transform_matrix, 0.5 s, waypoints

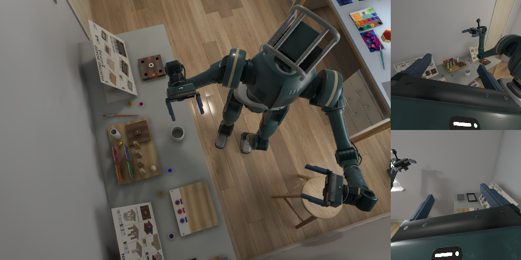R 352 -351 558, 85 52 -7, 52 -84 13, 110. L 503 140 577, -9 -99 -7, -97 11 -24, 110. Base. Camera 727 -253 1571, -30 -5 -95, -24 97 3
right matrix: -0.010 0.524 0.852 0.352 0.152 -0.841 0.519 -0.351 0.988 0.135 -0.071 0.558; gripper: 0.110
left matrix: -0.244 -0.965 -0.093 0.503 -0.044 0.107 -0.993 0.140 0.969 -0.238 -0.069 0.577; gripper: 0.110
base: 0.000 0.000 0.000

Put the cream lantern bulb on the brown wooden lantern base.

right matrix: -0.011 0.523 0.852 0.351 0.151 -0.842 0.519 -0.351 0.988 0.135 -0.070 0.558
left matrix: -0.244 -0.965 -0.094 0.503 -0.044 0.108 -0.993 0.140 0.969 -0.239 -0.069 0.577
base: 0.019 -0.060 0.255
